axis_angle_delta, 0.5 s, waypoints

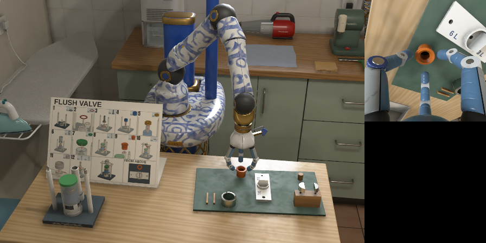R 360 301 59, 1 0 -100, 100 5 1, 50, tips 0 -33 147, 28 16 146, -29 17 147. Base. Camera 1836 309 1102, -85 -13 -51, -14 99 -1

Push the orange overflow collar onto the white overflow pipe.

position: -0.2 0.1 -3.3; gripper: 5.0; thumb: 0.0 0.0 0.0; index: 0.0 0.0 0.0; middle: 0.0 0.0 0.0
base: 0.0 0.0 0.0
